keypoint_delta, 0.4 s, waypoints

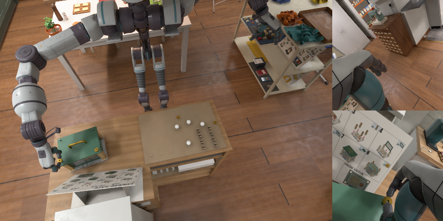R -638 1036 304, -1 99 11, 9 11 -99, 8, tips 24 35 133, 27 72 136, 9 56 79. L 573 801 979, 1 100 0, -96 1 27, 119, tips 22 14 152, 30 -130 154, 6 -130 154. Base. Camera 1210, -3 86 52, 100 4 0

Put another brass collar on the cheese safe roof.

R502512499497502492496500509t499502498i501494497m500500500 L500500500498501499498501498 B500500500
